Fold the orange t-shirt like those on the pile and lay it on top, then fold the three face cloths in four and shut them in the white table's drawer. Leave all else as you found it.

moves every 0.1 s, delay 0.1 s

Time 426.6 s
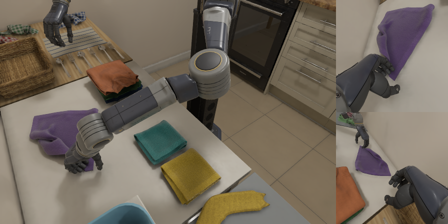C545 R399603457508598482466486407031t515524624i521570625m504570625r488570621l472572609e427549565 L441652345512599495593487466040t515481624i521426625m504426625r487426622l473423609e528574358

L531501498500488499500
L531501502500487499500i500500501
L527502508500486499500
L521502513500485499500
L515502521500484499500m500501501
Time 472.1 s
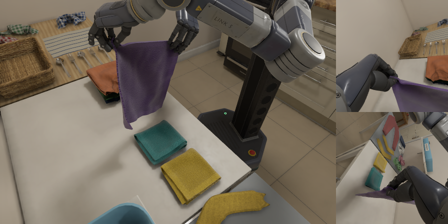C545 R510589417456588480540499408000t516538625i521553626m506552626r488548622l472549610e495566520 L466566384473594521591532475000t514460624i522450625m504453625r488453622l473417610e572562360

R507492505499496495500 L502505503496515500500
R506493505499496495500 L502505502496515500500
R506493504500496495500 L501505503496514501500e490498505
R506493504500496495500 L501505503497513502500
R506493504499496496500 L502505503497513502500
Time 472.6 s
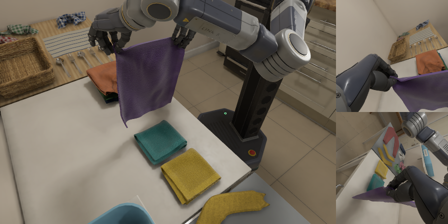C545 R514585419468592476547494412000t516538625i521553626m506552627r487548622l472549610e495567522 L467570385478595521579530446000t514459623i522450625m504453625r488453622l473417610e566564363

R506493504499496496500 L503505502497513502500
R505493503500496496500 L502505503497512502500
R505494503500497496500 L502504503497511502500
R505494503499497497500e500499501 L502504503497511501500
R505494503499497497500 L502504503497511501500
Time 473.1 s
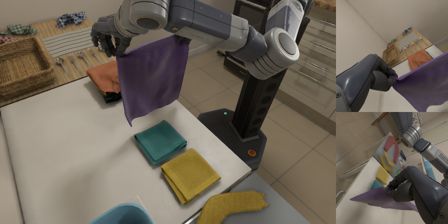C545 R517582420477593473553489416000t516538625i521553626m506552627r487548622l472549610e495568522 L468574386480596521563529428000t514459623i522451625m504453625r488453622l473417610e562564365

R504495503500497497500 L502503503498510502500
R503495503500498497500 L502503503498508501500
R503496502 L501502502498505500500
L501500501499502500500
R502500502500499500500
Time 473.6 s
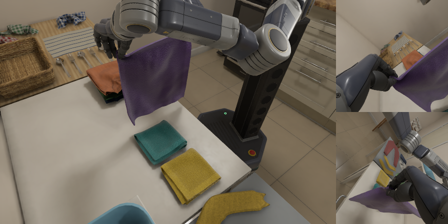C545 R518580420482594472555486418000t516538625i521553626m506552627r487548622l472549610e495568522 L469576387481596521551528418000t513459623i522451625m504453625r488453622l473417610e557563367

hold
R501499502
hold
hold
hold
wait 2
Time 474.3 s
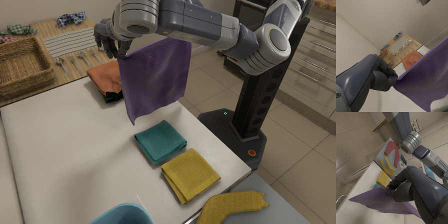C545 R518580420482594472556486418000t516538625i521553626m506552627r487548622l472549610e495568522 L469576386481596521551528418000t513459623i522451625m504453625r488453622l473417610e557563368

hold
R501501502 L500502501
R501503502 L500505502498500498500
R502505503 L499509502497500497500
R501505504 L499512502497500496500
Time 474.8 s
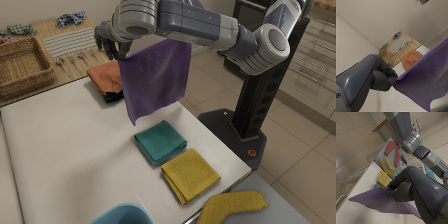C545 R518581420482594472556486418000t516538625i521553626m506552627r487548622l472549610e495569522 L469577387483597520551526418000t513459623i522451625m504453625r488453622l473417610e557563368

R501506504 L499514503497500496500
R502506503 L499513503497500496500
R502504503 L499511502498499496500e496497503
R501503503 L500508501498499497500
L500503501
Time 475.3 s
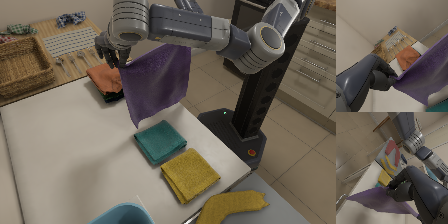C545 R518584421482594472556486418000t516538625i521553626m506552627r487548622l472549610e496571524 L468585387491598516552519417000t513459623i522451625m504453625r488453622l473417610e555563369

R502500502
hold
hold
hold
hold
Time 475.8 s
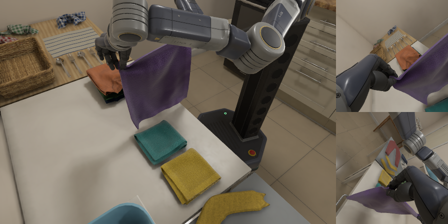C545 R518584421482594472556486418000t516538625i521553626m506552627r487548622l472549610e496571524 L468585387491598515552518417000t513459623i522451625m504453626r488453622l473417610e555563369

hold
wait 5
R504503499 L501503500499500501500
R507506496 L502507499499500502500
R508509495 L502510499500499503500
R507510496 L502512500
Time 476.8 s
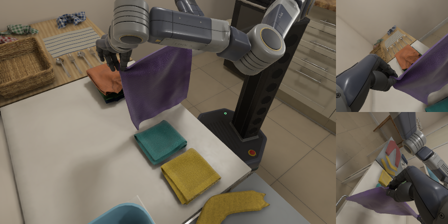C545 R519586420482594472556486418000t516538625i521553626m506552627r487548622l472549610e496572523 L468587387490598515551518416000t513459623i522451625m504453625r488453622l473417610e556564369

R504511499 L501513501499499502500
R502513503499500500500e501508507 L499514503
R498515508498500499500 L496515506
R495515512 L494515509
R493516516498500499500 L492516512
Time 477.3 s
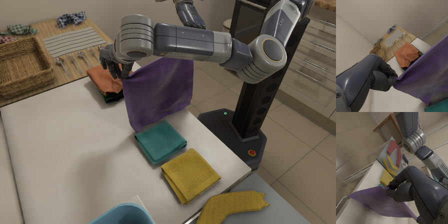C545 R520593420483594471555485418000t516538625i521553626m506552627r487548622l472549610e497576525 L468595388487598515552519417000t513459623i522451625m504453625r488453622l473417610e558570369

R492517517m499484491 L491517513
R492518517499500499500 L491517514
R492518517498500499500 L491517514499499500500
R491517517 L491517514e492503506
R491517518499500499500 L491517514498499500500
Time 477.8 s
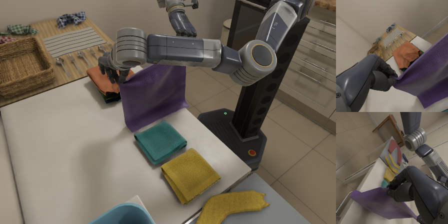C545 R514602428485593468555481419000t516538625i521553626m505552627r487548622l472549610e500586535 L463604395488598515552519417000t513459623i522451625m504453625r488453622l473417610e555575372

R491517518499500499500e509514521 L490517515498500499500
R491517518498500499500e510513520 L490516515
R491517517 L490516515499499500500
R491517517499500499500 L490516514498499500500
R491517517 L491515513
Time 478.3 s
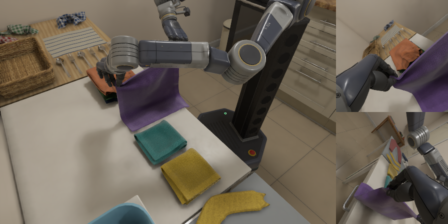C545 R509612436486593465555478419000t515539625i521553626m505552627r487548622l472549610e506594546 L458613403489599513552517416000t513459623i522451625m504453625r488453622l473417610e550577376

R492516516 L491514513498499500500
R493515515500500500500 L491514513
R493514514499500500500 L492513513
R493513513 L493511511499500500500
R494512513 L493510510
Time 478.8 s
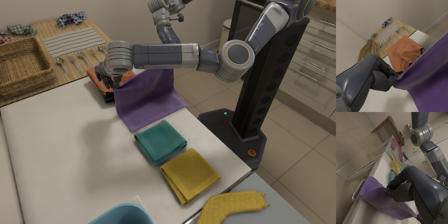C545 R503620444487592464554476420000t515539625i521553626m505552627r487548622l472549610e512601553 L453622410490599511552514416000t513459623i522451625m504453626r488453622l473417610e546580382

R495511512 L493509509499499500500
R496510510e506502507 L495508508499499500500
R497508509500500500500e504501506 L496506507
R498507507 L496505505499499500500
R499504505 L498503503
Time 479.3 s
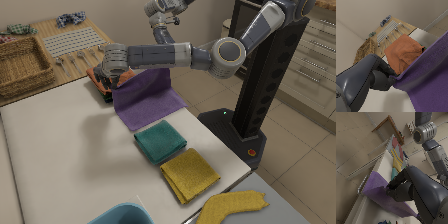C545 R500626449487592463554476420000t515539625i521553626m505552627r487548622l472549610e516603557 L450627415491599510552513416000t513459623i522451625m504453626r488453622l473417610e542581386

hold
R502500501 L500499499
hold
hold
hold
R504500498501500501500 L502498497500500501500
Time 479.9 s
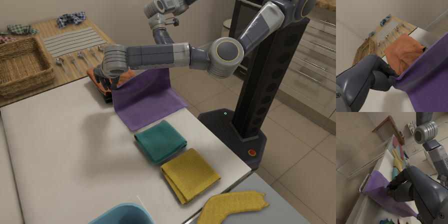C545 R499627450487592463554476420000t515539625i521553626m505552627r487548622l472549610e517604557 L449628416491599509553513416000t513459623i522451625m504453626r488453622l473417610e542581387

R506500495503500501500 L505499494501500502500
R508500493504500502500 L506499491502499503500
R508501492504500503500 L507500490502499503500
R509502490505500504500 L508501489502500503500
R509502489505500504500 L508501488502499503500
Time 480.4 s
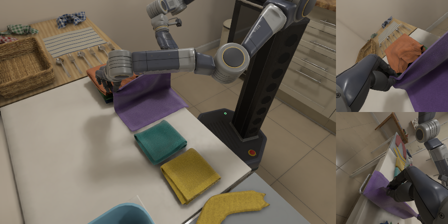C545 R502627447484594469555482418000t515538625i521553626m505552627r487548622l472549610e514602555 L452628413488598512552517416000t513459623i522451625m504453625r488453622l473417610e545583384

R510502489505500504500 L508502488503499503500e509504493
R511503488506500504500 L509503487503500503500
R512505487507500505500 L510504486503500503500
R512507487507500505500 L510506486504499503500
R512509487507500505500 L509508486504499503500
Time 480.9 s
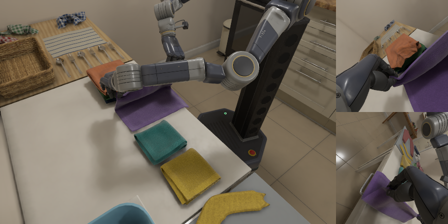C545 R506630440477595480556496417000t515538625i521553626m505552627r487548622l472549610e508597546 L456631407483597518551525418000t513459623i522451625m504453625r488453622l473417610e551587380

R511510487507500505500e490490477 L510509486504500502500
R511511487507500505500e491490476 L510509486504500502500
R511511487507500506500 L509510486504499503500
R511512488507500506500 L509511487504499503500
R510512489507500505500 L508511488504499503500
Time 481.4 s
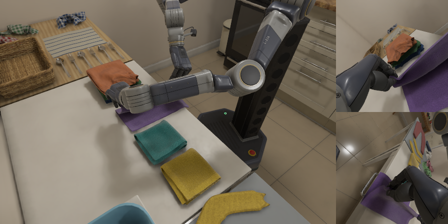C545 R511636433468594493556513418000t516538625i521553626m505552627r487548622l472549610e503592534 L461636399478594526550533420000t513459623i522451625m504453625r488453622l473417610e556592379

R510513490507500505500 L508512489504499503500
R509513490506500505500 L508512489504500502500
R508513491506500505500 L507511490503500502500
R508512493506500504500 L505511493503500502500
R507511494505500504500 L505511494502499502500
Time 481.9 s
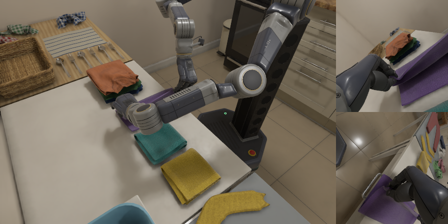C545 R515643427460592504554527421000t516538625i521553626m505551627r487548622l472549610e503590520 L465643394474591533548541423000t513459623i522451625m504453625r488453622l473417610e558596380

R506511495504500503500 L504510495501499502500
R505511496503500503500 L504509495501499501500
R504510497503500503500 L503508497501500501500
R504508498503500502500 L502507497501500501500
R503506499502500502500 L502505498
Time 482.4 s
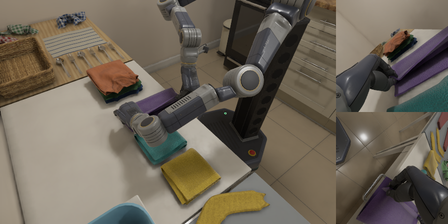C545 R517649424455589511553536423000t516538625i521553626m505551627r487548622l472549610e504590512 L466649391472589536547545424000t513459623i522451625m504453626r488453622l473417610e557597382

R503503500
R502501501 L501500500500499500500
hold
L500498500
hold
Rt506547471 Lt508461476i496525486l500501500
Rt504535482i498481491m500492494r500504500l499505500 Lt506472485i497516492m501505495r499495500l500504500
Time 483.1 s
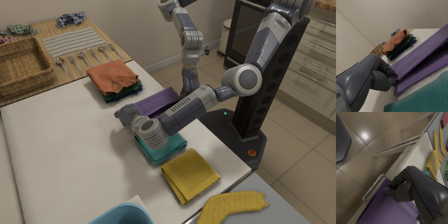C545 R517650424454588512552537423000t516538625i521553626m505551626r487548622l472549610e505590510 L467650391472589536547546424000t513459623i522451625m504453626r488453622l473417610e556597383

Rt501510494i500499497m499506498r500511500l499512501 Lt503495497i499494501m500490500r500489500l499507500
R501499502t499490499i500513499m499513500r500515500l500517500 Lt502513501i499489499m500485500r500478502l500511500
Rt499486499i499517500m500515499r500516500l500514500 Lt501517501i498481500m501485499r500486501l501509499
Rt500483501i499515499m500512500r500509500l501506499 Lt502519502i498483498m501485499r500491499l501506499
Rt500492501i500506500m500506500r500506500l501506499 Lt500509501i499490500m500492500r500497498
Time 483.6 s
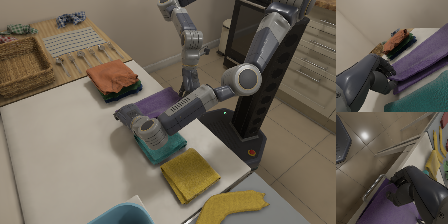C545 R517650424454588512552537423020t515530624i521566626m504565625r487564622l472566610e505590510 L466650391472589536547546425018t515470624i521437625m504437625r487435623l473429609e556597383

Ri500499499m500501500 L501498501t500502501i500498501m500497501
Rt500501500i500498500 Li501502501
Rl500501500
Rt500501500
R501498501 L501498502i500501500
hold
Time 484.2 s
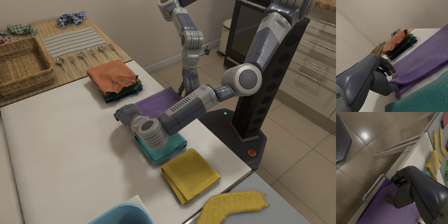C545 R517650424454588512552538423027t515526624i521568625m504568625r487568622l472570609e505590510 L466650390472589536547546425027t515474625i521432626m504432625r487432621l473430609e556596383

hold
hold
R502497500t500491500i500509500m500509500r500509500l500509500 L502496499t500508499i500492500m500493500r500492500l500493500
R504494499t500484500i500516500m500516500r500513500l501513500e499495495 L503493498t500519499i500484500m500484500r500484500l500485500
R506493499r500513500e498493495 L504491497t500516500r500486500
R507492499i500508500m500508500r500509499e499496496 L504491497t500509500r500491500l500492500
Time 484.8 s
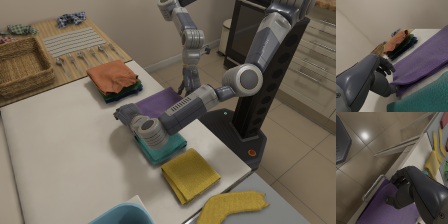C545 R518648424454588512552538423041t515519625i521575625m504575625r487575622l472577609e505589509 L467649390472589536547546425040t515481624i521426626m504426626r487425621l473423609e557596382

R507491499l500504500 L504491497l500497500
R506491499r500502500l499503500 L504490497
R505491500 L504490498e503495495
R505490501 L504490498
R504490501 L504489499
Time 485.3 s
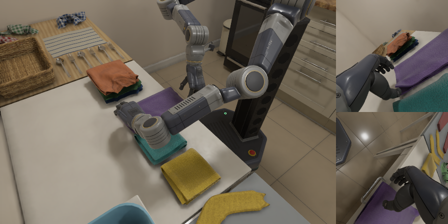C545 R521644423454588512552538423058t515510624i521583625m504583625r487584622l473585609e504587508 L468644387472589536547546425058t515490624i521417626m504416625r487417621l473414609e560596379

R503490501500501500500 L504490500
R502490502498503499500 L504491501500499500500
R500491503495505499500 L504491503501497501500
R497491505492508499500 L505490506501495501500
R495490508490510498500 L506490510501494501500
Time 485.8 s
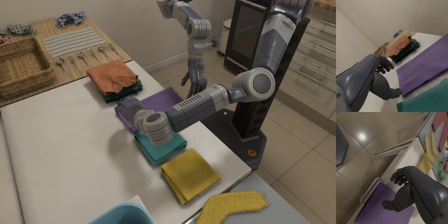C545 R522639423456589511549534420058t515510624i521583625m504583625r487584622l472585609e504586509 L470639387470589536549546426058t515490624i521417626m504416625r487417621l473414609e564597377

R492490511489511498500 L507490514501493502500
R490490514489511498500 L508490517502492502500
R488491517489512498500e500511533 L510490519502492502500
R485491518488512498500e503512536 L510491522502493502500e524515505
R484492520488512498500e507515538 L510491524502493501500
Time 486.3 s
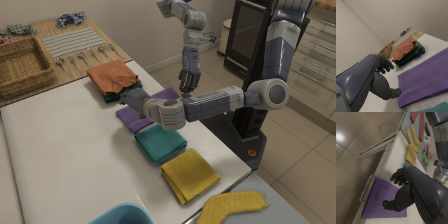C545 R517634428460592501532515406058t515510624i521583625m504583625r487584622l472585609e503592524 L473634394463587534557550435058t515490624i521417626m504416625r487417621l473414609e578607378

R483492521488513498500e511516538 L511492525502492501500
R483493522488513498500 L511493526502492502500
R483494522488512498500 L511494526501492502500
R484496520488512498500 L510496525501492502500
R484498519488513498500 L510498524502492502500
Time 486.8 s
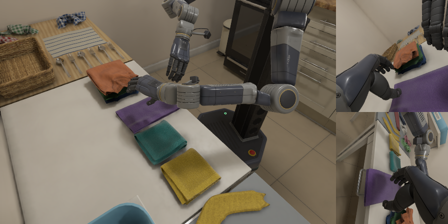C545 R508630439463592488508491401058t515510624i521583625m504583625r487584622l472585609e510601546 L479630407456584530565553445058t515490624i521417626m504416625r487417621l473414609e591615384

R486499518488513498500 L510499522502493502500
R487500517489512498500 L509500520502493502500
R488501516489512498500 L509500519502493501500e514512521
R488501515489512498500 L509501519501493501500e513511523
R489501514489511499500 L509501518501493501500e512513529
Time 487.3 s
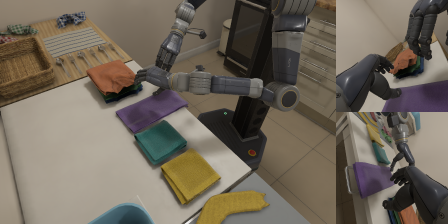C545 R500630448462590477484469406058t515510624i521583625m504583625r487584622l472585609e528613560 L483630419449582526570558458058t515490624i521417626m504416625r487417621l473414609e600624396

R489502514489511499500 L508502518502493502500e511513536
R489502514490511498500 L508503517502493502500
R490502514490510498500 L508502516501494501500e508510542
R491503513491509498500 L506501515500494501500e512500507
R492503511492508498500 L506502514501495501500e517494483
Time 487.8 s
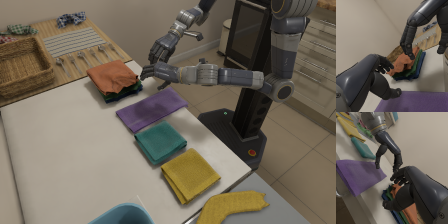C545 R493630456459585466465451420058t515510624i521583625m504583625r487584622l472585609e548621565 L487630428443579521573561469058t515490624i521417626m504416625r487417621l473414609e606630417

R493503509493508499500 L508505512501495500500e516494487
R493503509493508499500 L507504513501495501500e513497496
R493503510493508499500 L506503513501495501500e511498497
R493504510493508499500 L506504513501496501500e509497496
R493504509493507499500 L506504512501496501500e507497495
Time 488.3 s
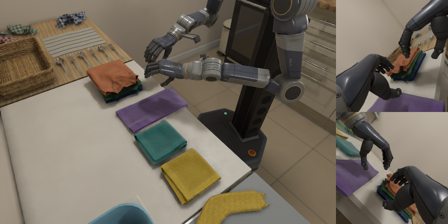C545 R488632461456581461452442435058t515510624i521583625m504583625r487584622l472585609e561623565 L490632434440578516575563478058t515490624i521417626m504416625r487417621l473414609e614628412

R494504508494506499500e511501500 L505503510501496501500e505497492
R496503507495505499500 L504503509501497501500e503497492
R496503506496504499500 L504503508501498500500e502497494
R497502504497503499500 L503502505500498500500e502498496
hold
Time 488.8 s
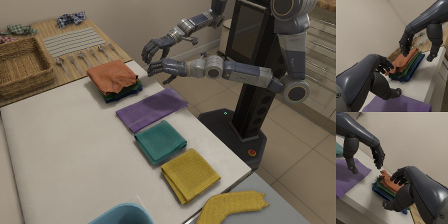C545 R485634465453577457444436447058t515510624i521583625m504583625r487584622l472585609e568624564 L492634440438577514575564484058t515490624i521417626m504416625r487417621l473414609e617626408

L501499501
hold
hold
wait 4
B500500502
B499498512
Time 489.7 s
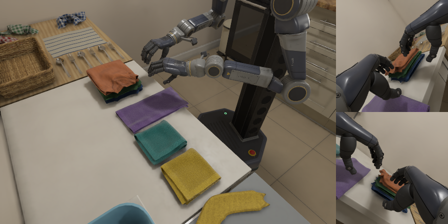C545 R485634465453577457443436448058t515510624i521583625m504583625r487584622l472585609e569625563 L492634440437577513575564484058t515490624i521417626m504416625r487417621l473414609e617626408

B497495529
B494492546
L502499501 B493490557
B493489562
B493489562
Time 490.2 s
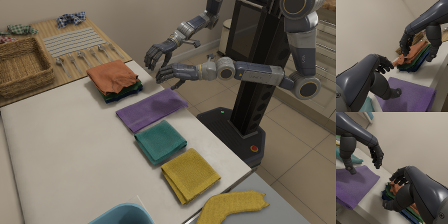C545 R490634452460577450452436440058t515510624i521583625m504583625r487584622l472585609e561625562 L502634428436577504577564496058t515490624i521417626m504416625r487417621l473414609e628626414

B494490557
L500500500 B495492545
B497495529
B498498512
hold
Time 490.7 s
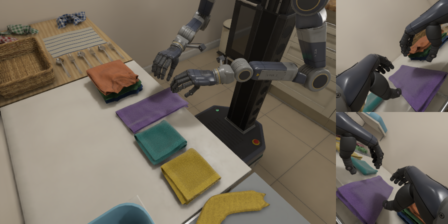C545 R499634438469577444462436433058t515510624i521583625m504583625r487584622l472585609e548625558 L514634417436577493576564509058t515490624i521417626m504416625r487417621l473414609e643626426

hold
hold
R501499501
hold
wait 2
Le501497490
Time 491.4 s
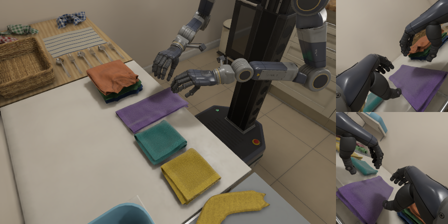C545 R499634439469577444462436433058t515510624i521583625m504583625r487584622l472585609e548625558 L514634417436577493576564509058t515490624i521417626m504416625r487417621l473414609e643626426

Le502494480
Le502493477
Le501492477
Le500491477
Le499491477
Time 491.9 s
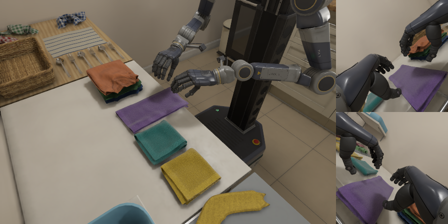C545 R499634438469577444462436433058t515510624i521583625m504583625r487584622l472585609e548625558 L514634417436577493576564509058t515490624i521417626m504416625r487417621l473414609e644623416

Le498490476
Le497488475
Le496486474
Le494485473
Le492483471
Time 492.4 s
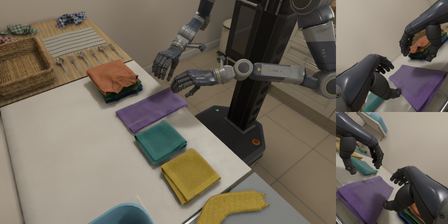C545 R499634438469577444462436433058t515510624i521583625m504583625r487584622l472585609e548625558 L514634417436577493576564508058t515490624i521417626m504416625r487417621l473414609e642617403

Le489479469
Le486476468
Le483473468
L500499500e481472470
Re490496504 Le487482482
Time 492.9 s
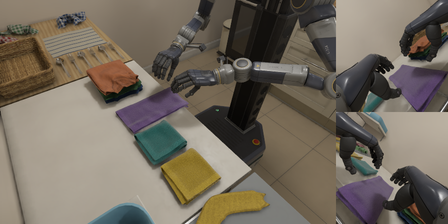C545 R499634438469577444462436433058t515510624i521583625m504583625r487584622l472585609e548625558 L514634417436577493576564508058t515490624i521417626m504416625r487417621l473414609e636604386

Re480493507
Re476491508
Re475489507
Re474488506
Re472487505
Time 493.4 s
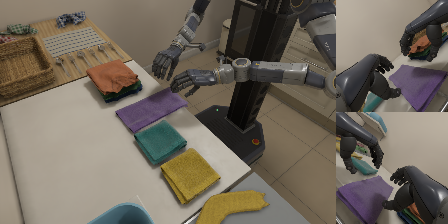C545 R499634438469577444462436433058t515510624i521583625m504583625r487584622l472585609e539621561 L514634417436577493576564509058t515490624i521417626m504416625r487417621l473414609e633600381

Re470485504
Re468482503
Re465478501
R501500501e463476498
R503502502499500500500e478484499 L503502502500500501500
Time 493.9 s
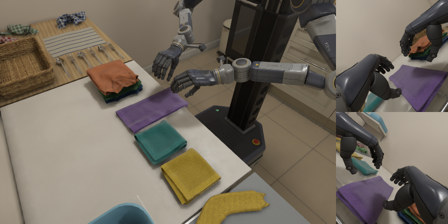C545 R499634438469577444462436433058t515510624i521583625m504583625r487584622l472585609e521611563 L514634417436577493576564509058t515490624i521417626m504416625r487417621l473414609e633600381

R506504504498499501500e501498504 L505504505500500503500
R508506507497499502500e515506508 L508506507499500504500
R509508507497499502500e517507509 L508508507499500503500
R509509506497498501500e518507508 L507509507499500503500
R508510506496498501500e522508508 L507510507500500504500
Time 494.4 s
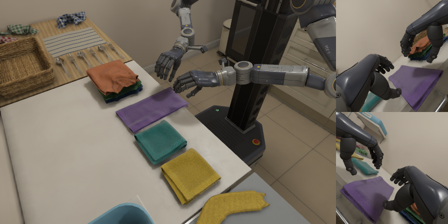C545 R502637441467574441465432435058t515510624i521583625m504583625r487584622l472585609e521609566 L517637419433574492573568508058t515490624i521417626m504416625r487417621l473414609e638605387

R507510506496498502500e520507507 L507510506500500504500
R507510505496498502500e514505505 L507511506499500504500
R506512504497498502500e506501502 L506512505499500505500e506507511
R505513503496498502500 L504512504500500505500e504505509
R505514503495499503500 L504513503500501505500e500503504
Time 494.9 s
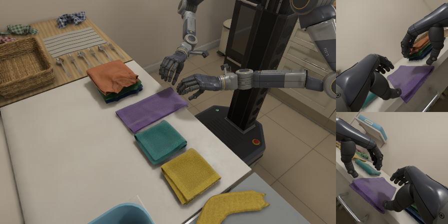C545 R505643443468568435470427439058t515510624i521583625m504583625r487584622l472585609e529612569 L520643422427568491567573508058t515490624i521417626m504416625r487417621l473414609e643610394

R505515503495500503500 L504515503499501505500
R504515502495500502500 L504515502499500506500
R502514502494500502500 L503515502499500506500
R501513501494500503500 L501515502499500506500
R499511499495500503500 L498513500499500506500
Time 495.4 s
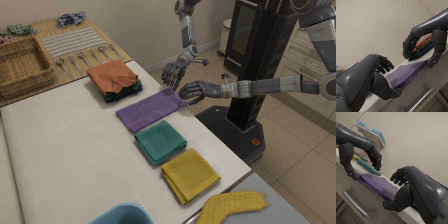C545 R507651444465560428474420446058t515510624i521583625m504583625r487584622l472585609e525611566 L521651423420560491560580506058t515490624i521417626m504416625r487417621l473414609e640611394

R497508496496500502500 L495510499500500505500
R496504495497500501500 L493507498500500503500
R494502494498500501500e501505493 L492503497499500502500
R492500493 L490501496
R493498493 L491499496
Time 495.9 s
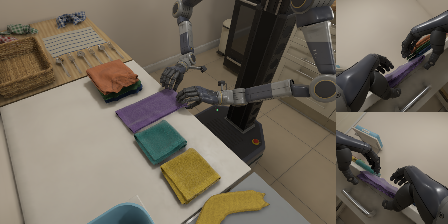C545 R505654441463553424477415452058t515510624i521583625m504583625r487584622l472585609e523613561 L518656423416553491553585506058t515490624i521417626m504416625r487417621l473414609e634614395

R495498495 L493498497
R497497498 L496496498
R499495499501500500500 L499493499e504501502
R500493500 L501492500500500499500e506500502
R501492500 L500491501
